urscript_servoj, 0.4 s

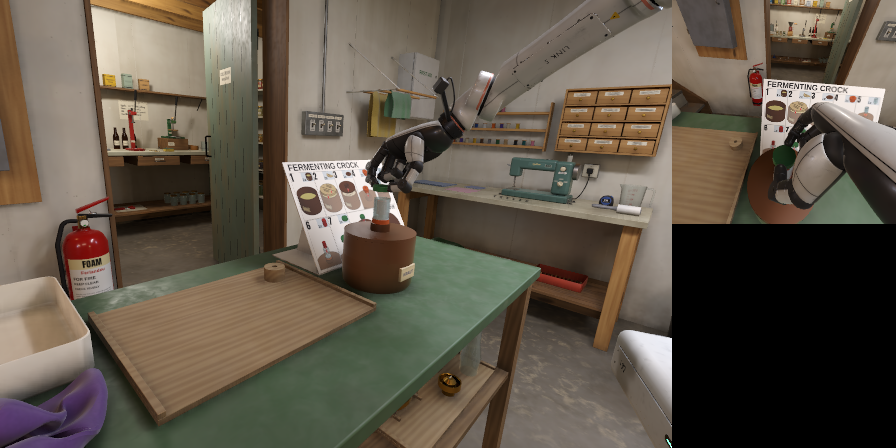R joints 39 9 109 43 40 -43, 623 -251 220, 28 42 -86, 83 -56 0, 22, tips 24 37 155, 24 97 156, 9 64 89, -15 61 80, -31 60 72. Torso joints 461. Camera 418 526 341, 36 -90 -25, -92 -38 5
servoj([0.6791, 0.1545, 1.9078, 0.7482, 0.6966, -0.7471])
rq_move(213)
set_thumb([0.024, 0.037, 0.155])
set_index([0.024, 0.097, 0.156])
set_middle([0.009, 0.064, 0.089])
set_ring([-0.015, 0.061, 0.080])
set_little([-0.031, 0.060, 0.072])
set_torso([0.461])

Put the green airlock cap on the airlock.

servoj([0.6856, 0.1667, 1.9190, 0.7812, 0.6807, -0.7797])
rq_move(242)
set_thumb([0.024, 0.040, 0.154])
set_index([0.024, 0.094, 0.155])
set_little([-0.030, 0.059, 0.073])
